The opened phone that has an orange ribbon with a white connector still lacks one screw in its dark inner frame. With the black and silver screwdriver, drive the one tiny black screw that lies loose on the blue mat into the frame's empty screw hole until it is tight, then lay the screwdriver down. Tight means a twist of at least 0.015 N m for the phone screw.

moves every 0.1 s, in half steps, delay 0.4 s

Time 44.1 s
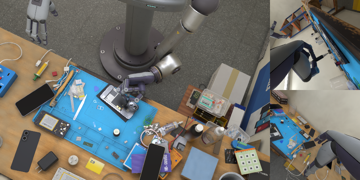C568 R433720396500600500472500404105t516488636i528615637m506616638r482616634 L507765341472509404596508472000t518460613i524440614m505468578r489472571

L495498498498436501500
L495498498498436501500
L495500498498436501500
L495500498500442500500
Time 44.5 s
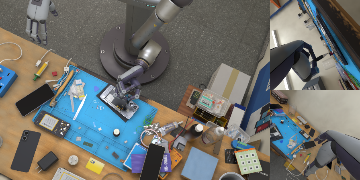C568 R433720396500600500472500404105t516488636i528615637m505616638r482616634 L508765341512509401599508513000t518460613i524440614m505468578r489472571

L496502500500454500500
L497502499499472503500
L497504499
hold
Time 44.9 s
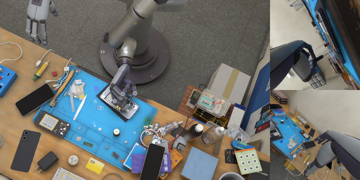C568 R433720396500600500472500404105t516488636i528615637m506616638r482616634 L510765341555509417583508555000t518460613i524440614m506468578r489472571

hold
hold
hold
hold
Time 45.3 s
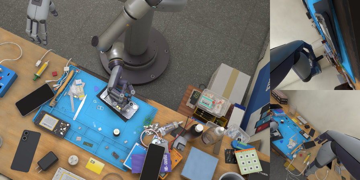C568 R433720396500600500472500404105t516488636i528615637m505616638r482616634 L510766342572510431568508573000t518460613i524440614m505468578r489472571

L500498500500500496500
L500496500
L499498498500500496500
L499500498499500494500
hold
L500502500
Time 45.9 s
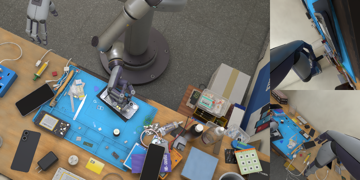C568 R433720396500600500472500404105t516488636i528615637m506616638r482616634 L510766342572508431569507572000t518460613i524440614m505468578r489472571

hold
hold
hold
hold
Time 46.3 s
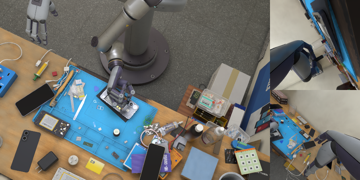C568 R433720396500600500472500404105t516488636i528615637m505616638r482616634 L510766342572506431569505572000t518460613i524440614m506468578r489472571

L498500501
L498502501
hold
L500506500
L500506500
hold
L501504502
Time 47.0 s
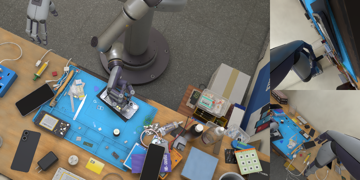C568 R433720396500600500472500404105t516488636i528615637m505616638r482616634 L510766342572506431569505572000t518460613i524440614m506468578r489472571

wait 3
L500500500
L500496500
hold
L502498499
L502500499
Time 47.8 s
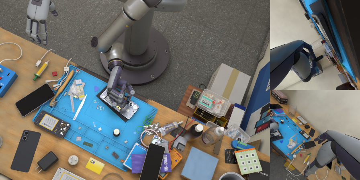C568 R433720396500600500472500404105t516488636i528615637m505616638r482616634 L510766342572506431569505572000t518460613i524440614m505468578r489472571

L500502500
L498504501
L500506500
hold
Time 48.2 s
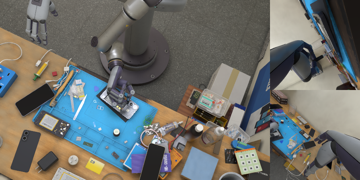C568 R433720396500600500472500404105t516488636i528615637m505616638r482616634 L510766342572506431569505572000t518460613i524440614m506468578r489472571

hold
hold
L501504502502512499500
L501504502502522499500
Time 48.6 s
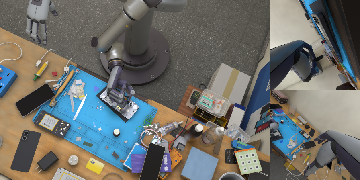C568 R433720396500600500472500404105t516488636i528615637m506616638r482616634 L510766342572506431569505572000t518460613i524440614m506468578r489472571

L503504501500530500500
L501504502500536500500
L501504502500538500500
L501504502500538500500
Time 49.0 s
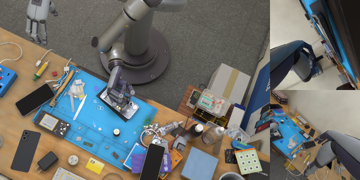C568 R433720396500600500472500404105t516488636i528615637m506616638r482616634 L510766342570506429571505570000t517460613i524440614m505468578r489472571

L501504502500538500500
L501504502502538499500
L503504501502538499500
L503504501500538500500
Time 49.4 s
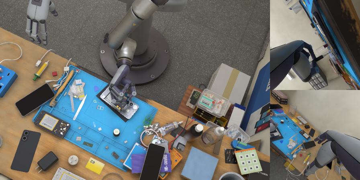C568 R433720396500600500472500404105t516488636i528615637m505616638r482616634 L509766341553506416584505554000t517460613i524440614m506468578r489472571

L501504502500534500500
L501504502500528500500
L501504502500518500500
hold
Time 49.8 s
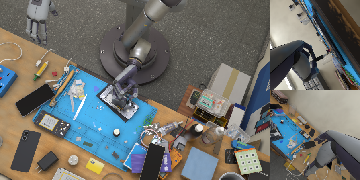C568 R433720396500600500472500404105t516488636i528615637m506616638r482616634 L508766341525506403597505526000t517460613i524439614m505468578r489472571

L500504500
hold
hold
L500504500499512498500
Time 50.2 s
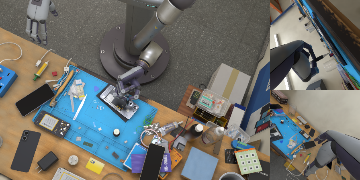C568 R433720396500600500472500404105t516488636i528615637m505616638r482616634 L507766341506506400600505507000t517460613i524439614m505468578r489472571

L501504502499524498500
L503504501500532500500
L501504502500536500500
L503502501500538500500
